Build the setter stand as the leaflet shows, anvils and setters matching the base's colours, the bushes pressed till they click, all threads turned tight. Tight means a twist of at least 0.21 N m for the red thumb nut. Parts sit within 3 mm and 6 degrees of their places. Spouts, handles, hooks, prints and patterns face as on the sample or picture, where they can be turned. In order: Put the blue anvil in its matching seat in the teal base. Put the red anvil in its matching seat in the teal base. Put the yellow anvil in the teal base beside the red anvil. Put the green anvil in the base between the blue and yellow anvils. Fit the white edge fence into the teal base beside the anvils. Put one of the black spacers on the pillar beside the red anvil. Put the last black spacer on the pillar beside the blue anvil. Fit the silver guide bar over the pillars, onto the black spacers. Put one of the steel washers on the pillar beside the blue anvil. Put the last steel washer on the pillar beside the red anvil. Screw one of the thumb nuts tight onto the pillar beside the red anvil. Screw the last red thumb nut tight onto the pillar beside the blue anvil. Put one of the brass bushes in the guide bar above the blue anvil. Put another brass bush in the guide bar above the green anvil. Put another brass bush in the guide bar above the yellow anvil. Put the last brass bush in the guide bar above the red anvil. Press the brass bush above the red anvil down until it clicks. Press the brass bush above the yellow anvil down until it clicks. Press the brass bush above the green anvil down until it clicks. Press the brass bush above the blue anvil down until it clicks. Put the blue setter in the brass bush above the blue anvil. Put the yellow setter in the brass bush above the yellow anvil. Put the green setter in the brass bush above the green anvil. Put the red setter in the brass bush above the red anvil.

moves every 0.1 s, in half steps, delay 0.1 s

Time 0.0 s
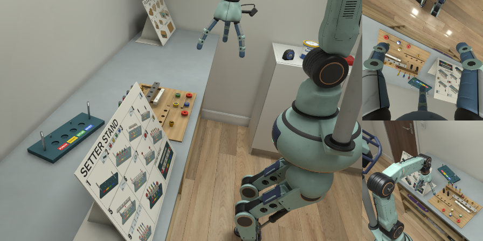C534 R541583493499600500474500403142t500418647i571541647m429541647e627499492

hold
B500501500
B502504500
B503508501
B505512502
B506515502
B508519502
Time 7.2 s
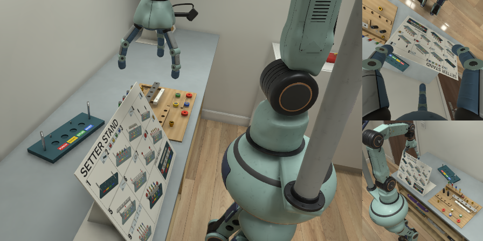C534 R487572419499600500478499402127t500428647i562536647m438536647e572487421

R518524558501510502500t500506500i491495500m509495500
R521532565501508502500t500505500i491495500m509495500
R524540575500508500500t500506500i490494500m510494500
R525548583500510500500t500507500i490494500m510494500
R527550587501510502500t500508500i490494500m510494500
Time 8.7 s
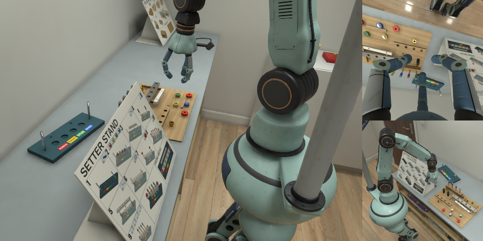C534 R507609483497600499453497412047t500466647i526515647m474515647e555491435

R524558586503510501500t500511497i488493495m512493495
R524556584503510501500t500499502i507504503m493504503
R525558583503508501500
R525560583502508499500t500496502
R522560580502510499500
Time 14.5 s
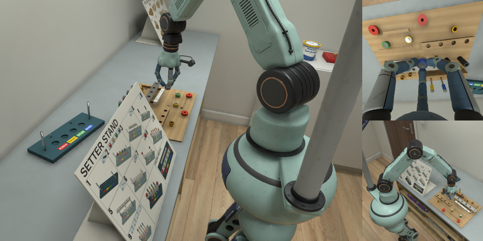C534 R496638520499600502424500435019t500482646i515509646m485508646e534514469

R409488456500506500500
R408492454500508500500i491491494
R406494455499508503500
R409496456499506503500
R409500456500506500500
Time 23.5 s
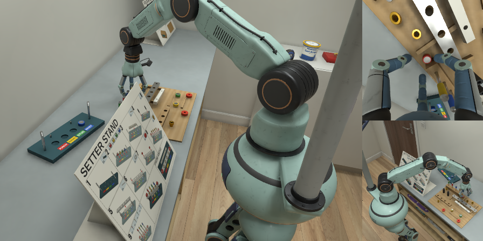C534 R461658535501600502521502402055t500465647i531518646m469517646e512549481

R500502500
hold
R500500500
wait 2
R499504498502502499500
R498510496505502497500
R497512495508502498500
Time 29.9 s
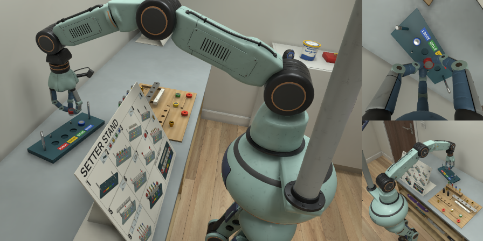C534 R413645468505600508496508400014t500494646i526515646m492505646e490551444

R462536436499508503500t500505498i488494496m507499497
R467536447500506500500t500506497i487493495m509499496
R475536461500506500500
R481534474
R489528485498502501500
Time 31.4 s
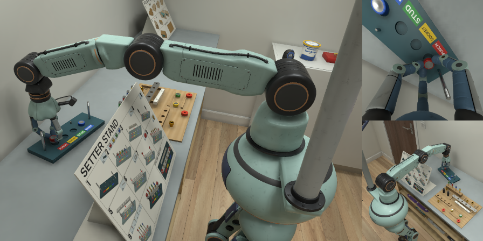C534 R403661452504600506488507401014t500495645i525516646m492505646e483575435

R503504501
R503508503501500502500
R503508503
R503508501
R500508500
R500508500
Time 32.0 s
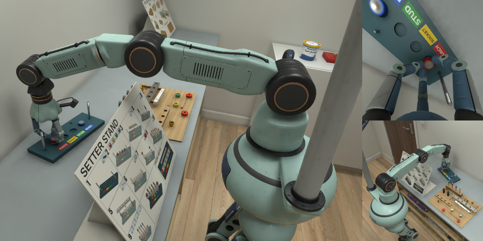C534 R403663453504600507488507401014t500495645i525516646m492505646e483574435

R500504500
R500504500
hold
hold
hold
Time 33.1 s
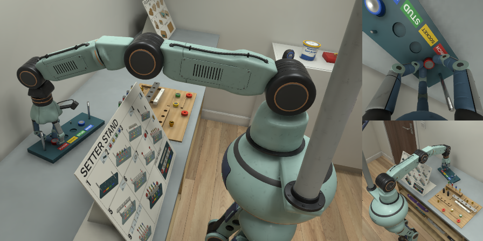C534 R403664453504600507488507401019t500493646i528517647m490506646e483575435

Ri511506500
Ri503502499
Ri496497500m494503500
Ri493496500
Ri492495500m497502500
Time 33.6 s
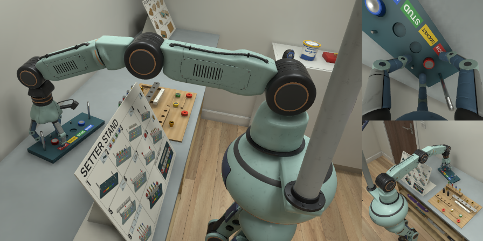C534 R403664453504600507488507401059t500466647i539523646m472517646e483575435

R500500500i493496500
R500492500
R500482500m498501501
R503466501m500500501
R509454500500502500500m501499500
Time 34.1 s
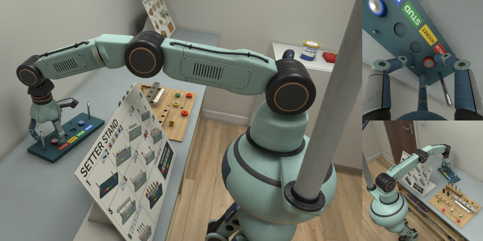C534 R403662453504600507488507401054t500466647i530518646m469518646e483573435

R521444503500506500500
R539438508498508501500
R560442516498508501500
R582450524498508501500
R594464531497508499500
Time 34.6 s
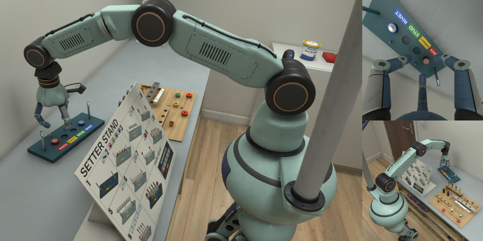C534 R412647455503600506483506402053t500466647i530518646m469518647e489549436

R601474537499508498500
R601486541499508498500
R601494546497508499500
R597498552497508499500
R595502557499508498500
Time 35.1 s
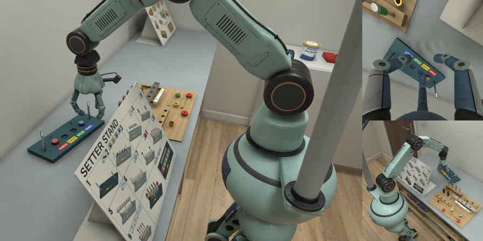C534 R438641465502600504475504403053t500466647i530517646m469518647e503525442

R593506558500508500500
R590508560500508500500
R587508563499508498500
R584510567497508499500
R581512570498508501500
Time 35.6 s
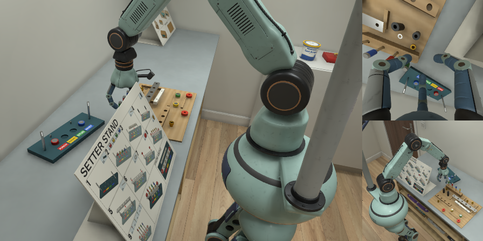C534 R461642480502600503468504405053t500466647i530517646m469518647e515516451

R579514571500508500500
R578514572500508500500
R577516575500508500500
R573518576500508500500
R571520577500508500500
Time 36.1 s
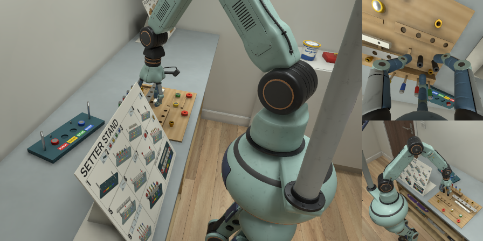C534 R484646500501600501461502408053t500466647i530517646m469518647e524516463

R566520575500508500500
R562520572498508501500
R554522565498508501500
R547524558501508502500
R536526545503508501500
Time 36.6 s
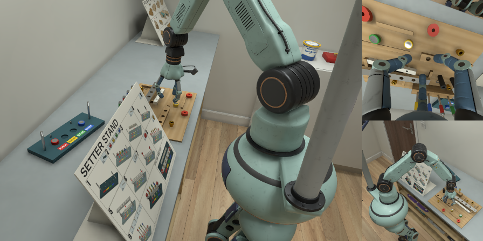C534 R504652523500600499453500412053t500466647i530517646m469518647e532521477

R522524529500506500500
R512524516500504500500
R505522506
R503518501
R500514500
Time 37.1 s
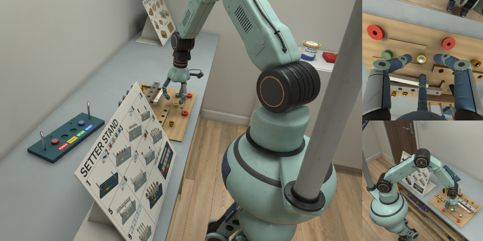C534 R510659530499600500449499414053t500466647i530517646m469518647e534526483

R500508500
R500504500
hold
hold
hold
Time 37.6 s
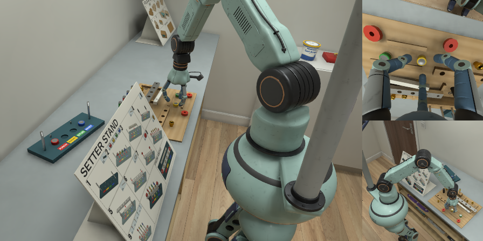C534 R510661530499600500449500414053t500466647i530517646m469518647e533528484

hold
Rt500505500i496497500m504498500
hold
Rt500505500i496497500m504498500
Rt500505500i496498500m504498500
Ri496498500m504498500
Rt500501500i498499500m502499500
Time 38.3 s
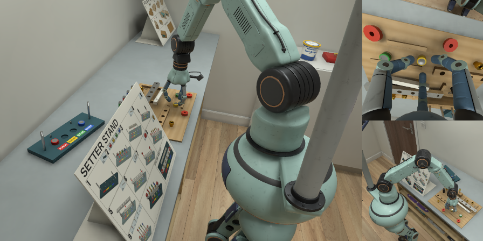C534 R510661530499600500449500414042t500472647i525514646m474515646e533528484

Rt500505498i494497498m506496498
Rt500501500i499500500m502499500
R498504501t500499500
R497506503502500499500t500498501i502501501
R498510505
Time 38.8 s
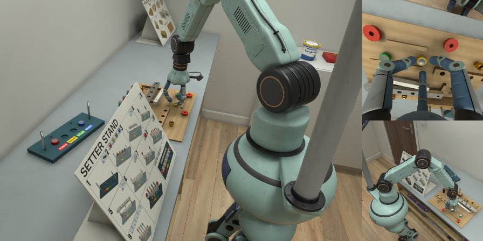C534 R510661531499600500449500414034t500475646i521513646m478513646e533528484

R499516503
R501518502
R500514500
R500510500
hold
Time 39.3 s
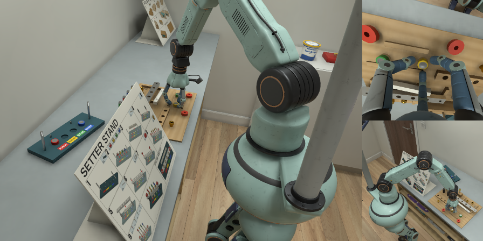C534 R510665531500600501449501414035t500474647i522513646m478513646e532531486

R500502500
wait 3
Rt500505500i496498500m504498500
hold
Rt500505500i496497500m504497500
Rt500505500i496497500m504497500
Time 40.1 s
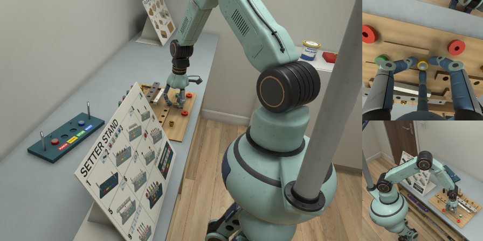C534 R510666531500600501449501414029t500478647i520512647m480512646e532531486

Rt500505500i496497500m504497500
Rt500505500i496498500m504498500
Rt500499500i499500500m502499500
Rt500503498i495497498m504498498
Rt500507496i491494495m508495495
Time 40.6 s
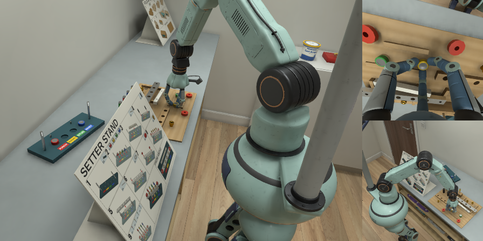C534 R510666531500600501449501414022t500482647i517510647m484509647e532531486

Rt500510496i488493494m511494494
R500494500
R499482498
R498474490500502500500
R495468476500504500500i489493494
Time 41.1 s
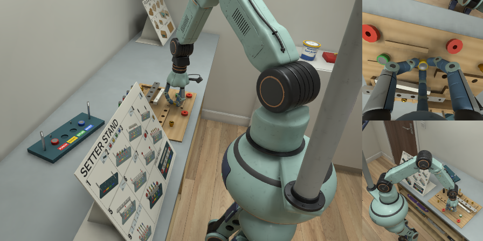C534 R509663531500600501449501414019t500483646i516509647m485509646e532530485

R490466459499504498500
R481466445499504498500
R471470432500504500500
R460472424500504500500
R450474420
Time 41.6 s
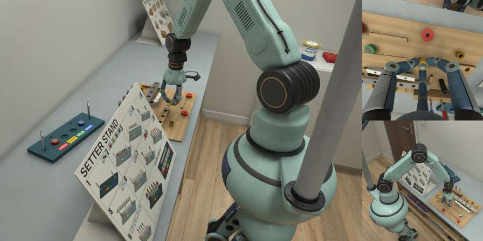C534 R505655519500600501446501416019t500483646i516509646m485509646e531520476

R439476420498504501500
R432478426498504501500
R429482432498504501500
R422484437
R418486443500504500500
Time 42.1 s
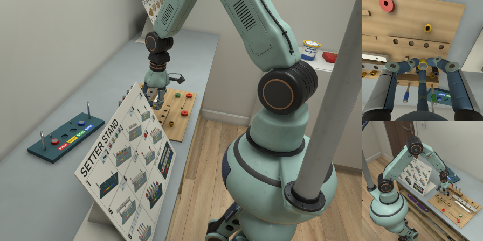C534 R488649497500600501443501418019t500483646i516509646m485509646e524515461

R414488447
R414490452498504501500
R408490454498504501500
R405490458498504501500
R404494461
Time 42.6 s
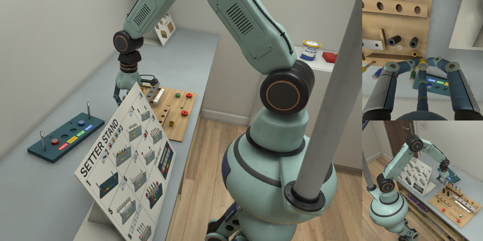C534 R464645483500600501440501420019t500483646i516509646m485509646e514518452

R404496463500504500500
R404498465
R403500466499504503500
R403504466499504503500
R404508465501504502500
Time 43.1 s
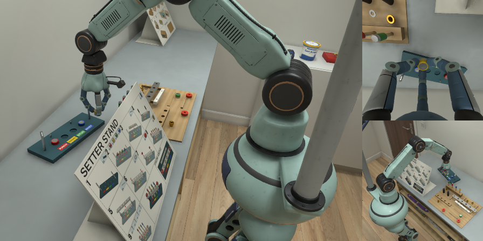C534 R435645471500600500437500423019t500483646i516509646m485509646e502529447

R410514467501504502500
R417522468
R432530472499504503500
R450538477
R468540484500504500500
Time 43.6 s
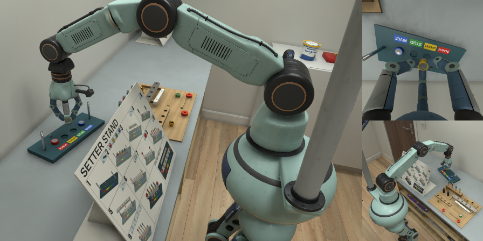C534 R413651462500600500434500425019t500483646i516509646m485509646e490549442

R482538491
R492532497
R497524499499500503500
R500518500i490492494
R500512500
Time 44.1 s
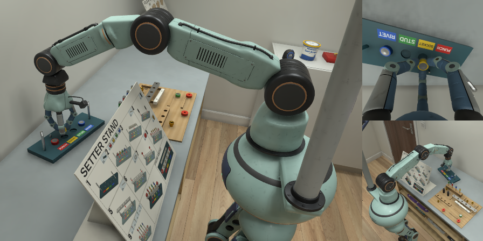C534 R410659460500600500433500426019t500483646i516509646m485509646e487560441

R500508500
R500504500
hold
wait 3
R503504501
R504508500
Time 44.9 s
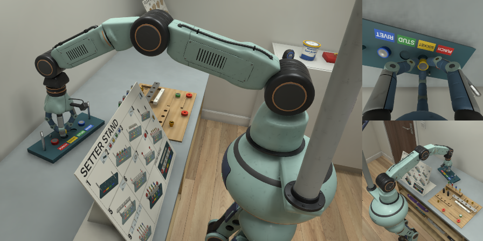C534 R409661460500600500433500426019t500483646i516509646m485509646e486561442

R503510501503500501500
R502510499
R502508499
R500506500
R500504500
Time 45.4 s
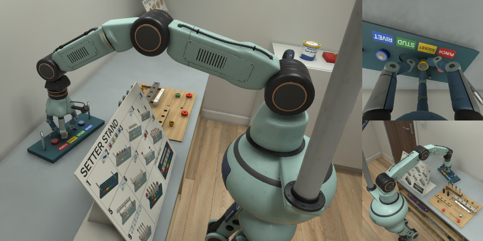C534 R410664460499600501433500426019t500483646i516509646m485509646e486561441

R500504500
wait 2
R500500500
hold
Rt500506497i492495496m507496497
Rt500502499i497498499m502499499
Rt500499500i501501500m499501500
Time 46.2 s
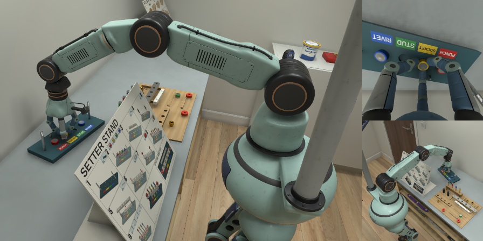C534 R410664461499600501433500426019t500483646i516509646m485509646e486562441

Rt500497500i503502500m497502500
Rt500495500i505502500m496502500
Rt500492500i507504500m494504500
Rt500494500i505503500m496503500
Rt500497500
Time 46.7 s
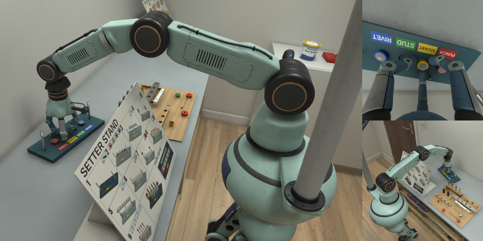C534 R410664461499600501433500426030t500477647i520511646m480511646e486562441

hold
Rm499500500
R500496500
R500486500
R502476499i499500500
R503462503
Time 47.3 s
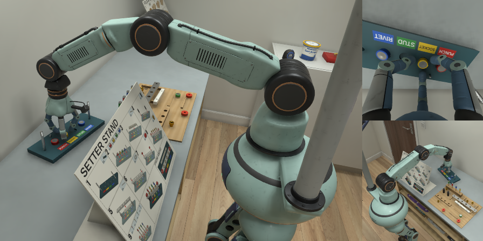C534 R410662460499600501433500426036t500474647i523513646m477513646e486561441

R507448506
R518440516
R531436530500502500500
R550438545
R566446556
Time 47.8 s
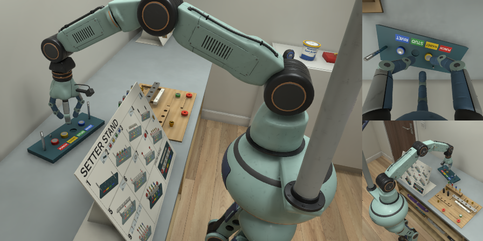C534 R416647465499600501432500426036t500474647i522513646m477513646e491548443

R574458565499502498500
R576470568
R577480570
R579484571
R579488569
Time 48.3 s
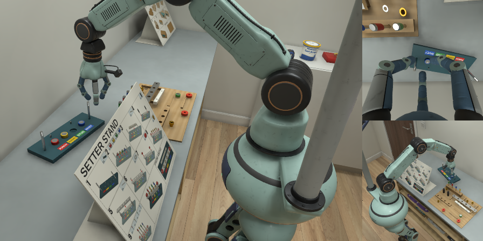C534 R436638484499600501432500427036t500474647i522513646m477513646e503531451

R579492571499502498500
R580496573
R579498571
R579500571
R579502571500502500500
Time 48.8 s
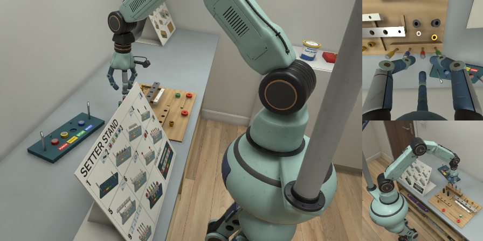C534 R456636502499600500431500428036t500474647i522513646m477513646e514523460

R577504570
R579506569
R579508571
R578510572
R579514571501502497500
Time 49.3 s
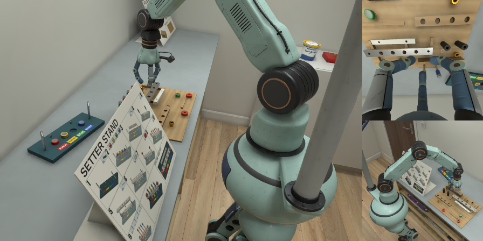C534 R480638524499600500430499428036t500474647i522513646m477513646e524521470

R577516570
R576520568500502500500
R576526568
R569532563
R562538557
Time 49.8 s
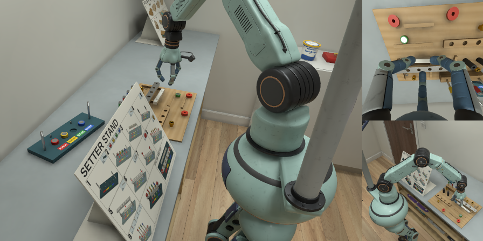C534 R502644543499600499429499429036t500474647i522513646m477513646e533525482

R550542545502502499500
R535544532
R522542519
R509538509
R503530503
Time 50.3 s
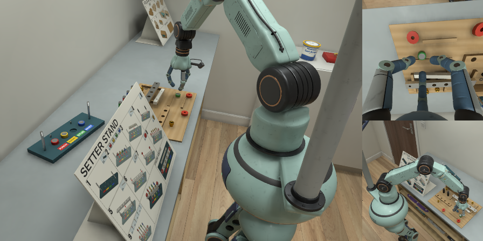C534 R512655553500600500429500430036t500474647i522513646m477513646e538534492

R501522502
R500516500
R500510500
R500506500
hold
